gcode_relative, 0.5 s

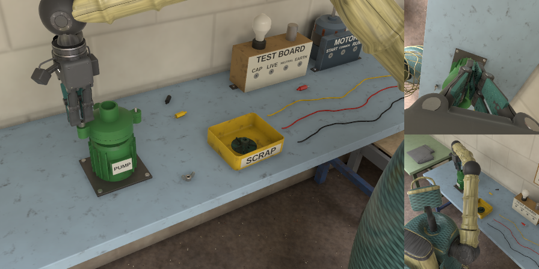R 768 280 970, 0 0 -100, 95 -31 0, 3. Camera 108 717 1519, 47 -63 -62, -78 -63 5

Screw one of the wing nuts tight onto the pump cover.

G91 G1 X-0.1 Y0.2 Z0.0 A0.0 B0.1 C-12.0 S22.7
